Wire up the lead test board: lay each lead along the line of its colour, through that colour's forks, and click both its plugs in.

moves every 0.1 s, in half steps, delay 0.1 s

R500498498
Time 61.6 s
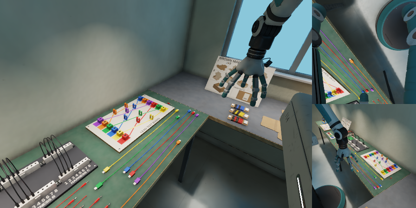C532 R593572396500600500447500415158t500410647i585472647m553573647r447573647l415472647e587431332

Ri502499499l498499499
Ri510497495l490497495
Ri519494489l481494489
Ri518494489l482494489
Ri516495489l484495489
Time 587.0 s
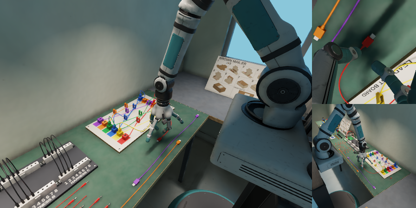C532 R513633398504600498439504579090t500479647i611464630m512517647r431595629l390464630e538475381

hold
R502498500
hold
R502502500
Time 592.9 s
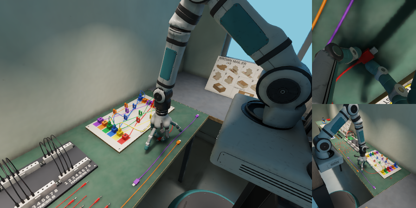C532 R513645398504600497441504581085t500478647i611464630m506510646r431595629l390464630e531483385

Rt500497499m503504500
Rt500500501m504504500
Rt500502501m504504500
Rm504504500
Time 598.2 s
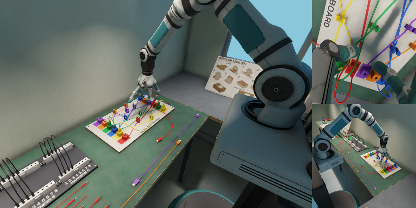C532 R490617451500600500458500591095t500476647i611464630m514520647r431595629l450484650e541484397

Rl510503499
Rl509503499
Rl509503499
Rl509503499
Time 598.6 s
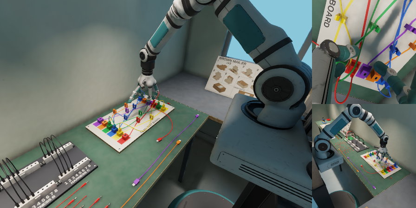C532 R490617451500600500458500591095t500475647i611464630m514520647r431595629l462488649e541484397

Rl509503499
Rl508502498
Rl507502499
hold
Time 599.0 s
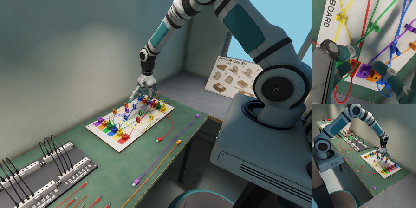C532 R490617451500600500458500591095t500475647i611464630m514520647r431595629l472491648e541484397

hold
hold
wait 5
R504526498
R504556498
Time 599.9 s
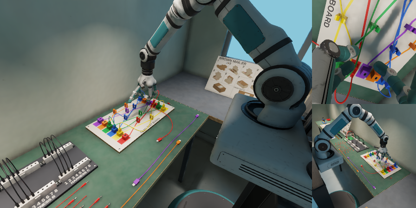C532 R490617451500600500458500591095t500475647i611464630m514520647r431595629l477492647e541484397

R504576498
R502578498500500500500
R502564498
R502542498
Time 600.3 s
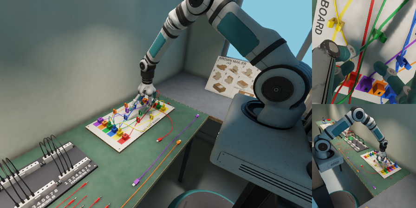C532 R491632451500600500458500591095t500475647i611464630m514520647r431595629l477492647e537493401

R502520500
hold
hold
hold
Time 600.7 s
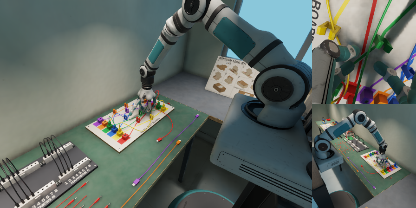C532 R491639451500600500458500591095t500475647i611464630m514520647r431595629l477492647e535497403

Rt500508501m497495501l505502500
hold
Rt500508500l505502500
Rt500509499m497496500l505502500
Rt500511498m497496500l505502500
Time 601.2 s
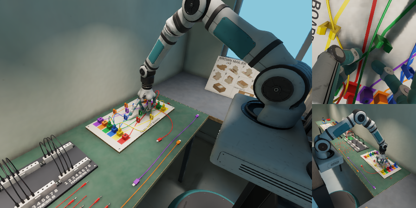C532 R491639451500600500458500591087t500483648i611464630m512516648r431595629l481494647e535497403

Rt500510497m497496500l505501500
Rm496495499l506501499
Rm495494498l507502498
Rt500502499m495493497l507502498
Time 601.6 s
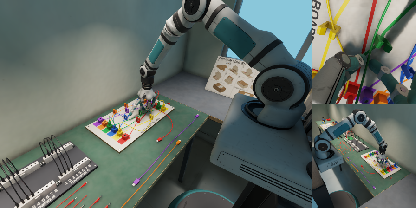C532 R491639451500600500458500591076t500494645i611464630m509512648r431595629l486496647e535497403

Rm496494497l508502497
Rl508502497
hold
R502496498
R502480498
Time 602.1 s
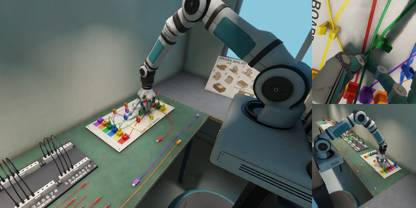C532 R491639451500600500458500591072t500494645i611464630m505507646r431595629l489498648e535497403

R502464500
R498458502
R495458506
R489470509
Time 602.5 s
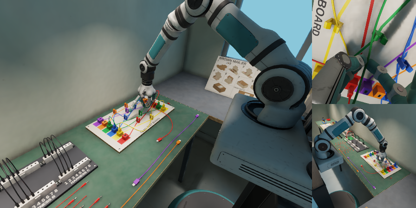C532 R490631451500600500458500591072t500494645i611464630m505507646r431595629l489498648e537493401

R485482512
R489494509
hold
hold
